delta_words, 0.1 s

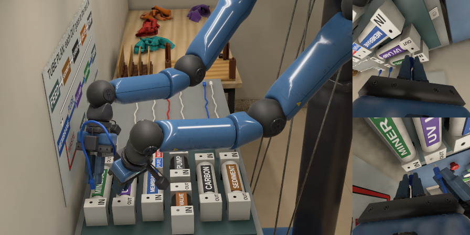R -235 713 981, -11 87 -49, 97 -1 -23, 13. L -162 717 953, -37 86 36, -69 1 -73, 13. Base. Camera 848, -1 48 88, 100 3 0

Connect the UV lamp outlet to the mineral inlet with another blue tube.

R left 7 down 10 near 8 tipaway 0 close 13 L down 5 away 1 tipaway 0 close 13 B500500500
